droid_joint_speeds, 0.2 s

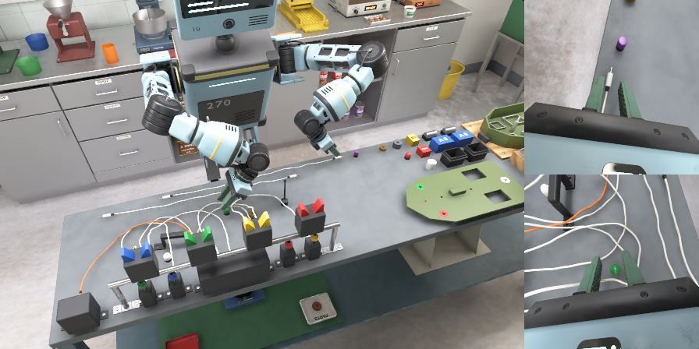R joints 128 6 -122 86 -83 98 -16, 498 -138 60, -1 -62 -78, -100 1 0, 34. L joints 135 44 -132 131 -101 98 -6, 365 336 48, 0 61 -79, 100 1 0, 24. Torso joints 426. Base. Camera 1312 -228 952, -70 20 -69, 30 95 -3

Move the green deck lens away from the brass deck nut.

[-0.18, -0.03, -0.08, -0.07, -0.12, -0.11, 0.05, 0.69, 0.01, 0.00, 0.00, 0.01, 0.01, 0.01, 0.01, 0.79, 0.000, 0.000, 0.000, 0.00]
